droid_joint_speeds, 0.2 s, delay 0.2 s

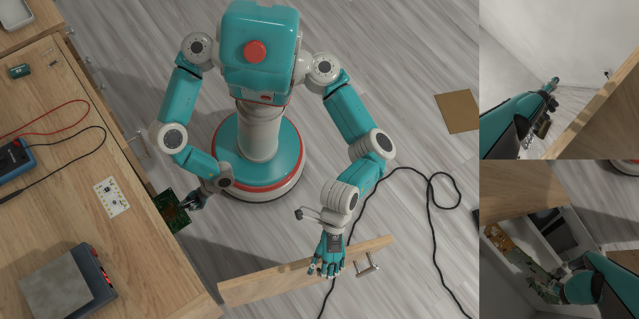R joints 84 17 -129 88 30 -91 -31, 394 -163 538, 69 -72 0, 1 0 -100, 0, tips 10 26 82, 16 32 83, 5 34 82, -6 28 37, -14 27 34. L joints 92 45 -47 86 49 -81 51, 518 207 813, 24 -19 -95, -93 -33 -17, 0, tips 43 -63 53, 15 -53 69, 3 -56 73, -9 -51 69, -21 -45 60. Torso joints 100. Camera 690 79 1768, -36 -8 -93, -20 98 0

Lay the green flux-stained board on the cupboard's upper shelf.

[-0.07, 0.00, 0.02, -0.08, -0.05, 0.05, -0.01, 1.00, 0.000, 0.000, 0.000, 0.000, 0.000, 0.000, 0.000, 0.000, 0.000, 0.000, 0.000, 0.000, 0.000, 0.000, 0.000, 0.00, 0.00, 0.00, 0.00, 0.00, 0.00, 0.00, 1.00, 0.000, 0.000, 0.000, 0.000, 0.000, 0.000, 0.000, 0.000, 0.000, 0.000, 0.000, 0.000, 0.000, 0.000, 0.000, 0.000]
